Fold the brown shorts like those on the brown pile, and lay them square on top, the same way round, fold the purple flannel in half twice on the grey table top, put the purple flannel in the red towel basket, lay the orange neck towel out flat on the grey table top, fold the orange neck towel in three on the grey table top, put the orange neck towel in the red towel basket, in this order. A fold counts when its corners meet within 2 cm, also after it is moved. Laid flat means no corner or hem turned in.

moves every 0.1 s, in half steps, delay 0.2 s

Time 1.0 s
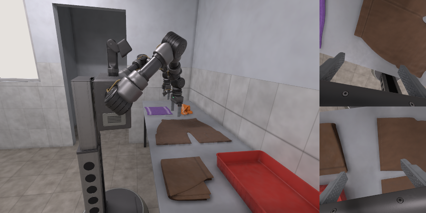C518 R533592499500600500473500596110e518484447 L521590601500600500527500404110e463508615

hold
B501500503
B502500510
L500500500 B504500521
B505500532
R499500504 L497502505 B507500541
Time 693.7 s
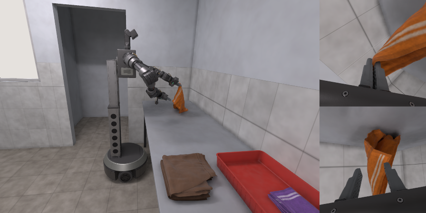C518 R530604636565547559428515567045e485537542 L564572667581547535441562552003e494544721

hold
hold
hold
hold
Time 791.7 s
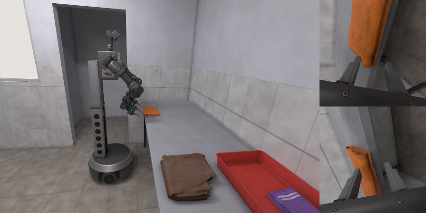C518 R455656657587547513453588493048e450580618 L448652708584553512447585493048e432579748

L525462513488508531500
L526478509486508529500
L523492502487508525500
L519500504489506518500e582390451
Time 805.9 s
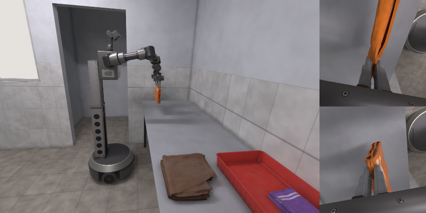C518 R504579663511599502402511485007e479490608 L497580716510599501402511485007e457489761

hold
hold
hold
hold
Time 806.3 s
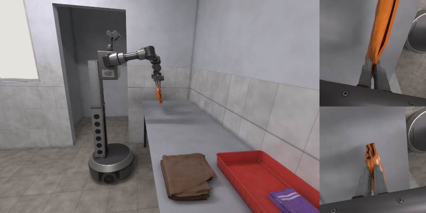C518 R504579663511599502402511485007e479490608 L497579716510599501402511485007e457489761

hold
hold
hold
hold
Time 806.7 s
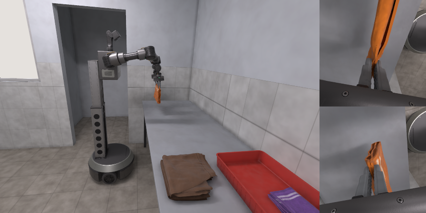C518 R505580663511599502402511485007e479490608 L497580716510599501402511485007e457489761

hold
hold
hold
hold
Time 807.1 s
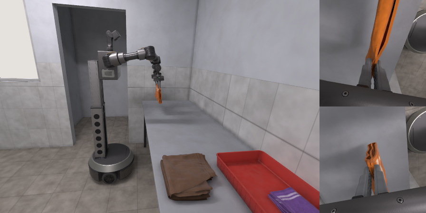C518 R505580663511599502402511485007e479490608 L497580716510599501402511485007e457489761

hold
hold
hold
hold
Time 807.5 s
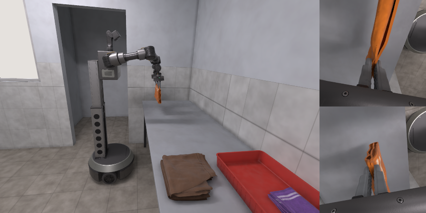C518 R505580663511599502402511485007e479490608 L497580716510599501402511485007e457489761

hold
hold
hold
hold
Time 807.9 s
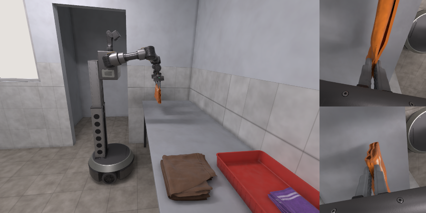C518 R505580663511599502402511485007e479490608 L497580716510599501402511485007e457489761

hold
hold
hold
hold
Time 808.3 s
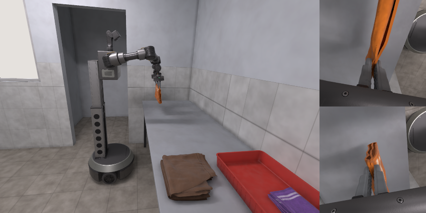C518 R505580663511599502402511485007e479490608 L497580716510599501402511485007e457489761

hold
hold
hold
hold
